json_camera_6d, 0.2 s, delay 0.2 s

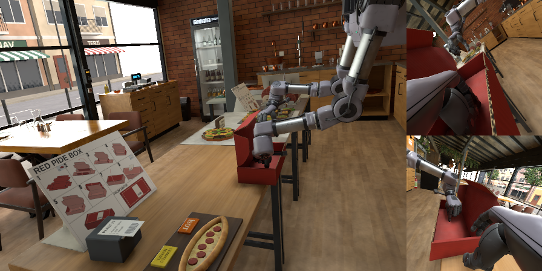R 343 -32 1509, 9 98 -19, -83 -3 -56, 46, tips 15 17 124, 23 78 125, 5 77 126, -11 40 66, -27 37 59. L 282 144 1317, 14 82 55, -8 56 -82, 0, tips 22 -44 80, 21 -50 126, 5 -44 75, -11 -40 66, -27 -37 59. Base. Camera 1339, -11 -96 -27
{"right": {"position": [0.343, -0.032, 1.509], "rotation": [0.552, -0.210, -0.807, -0.829, -0.031, -0.558], "gripper": 0.046, "thumb": [0.015, 0.017, 0.124], "index": [0.023, 0.078, 0.125], "middle": [0.005, 0.077, 0.126], "ring": [-0.011, 0.040, 0.066], "little": [-0.027, 0.037, 0.059]}, "left": {"position": [0.282, 0.144, 1.317], "rotation": [0.987, -0.071, -0.147, -0.082, 0.564, -0.822], "gripper": 0.000, "thumb": [0.022, -0.044, 0.080], "index": [0.021, -0.050, 0.126], "middle": [0.005, -0.044, 0.075], "ring": [-0.011, -0.040, 0.066], "little": [-0.027, -0.037, 0.059]}, "base": [0.000, 0.000, 0.000]}

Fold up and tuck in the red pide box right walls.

{"right": {"position": [0.348, -0.042, 1.528], "rotation": [0.313, -0.289, -0.905, -0.943, 0.018, -0.332], "gripper": 0.045, "thumb": [0.015, 0.016, 0.124], "index": [0.023, 0.077, 0.125], "middle": [0.005, 0.077, 0.126], "ring": [-0.011, 0.040, 0.065], "little": [-0.027, 0.038, 0.060]}, "left": {"position": [0.292, 0.158, 1.321], "rotation": [0.987, -0.073, -0.146, -0.082, 0.551, -0.831], "gripper": 0.000, "thumb": [0.021, -0.044, 0.080], "index": [0.022, -0.059, 0.128], "middle": [0.005, -0.044, 0.074], "ring": [-0.011, -0.040, 0.066], "little": [-0.027, -0.037, 0.059]}, "base": [0.000, 0.000, 0.000]}
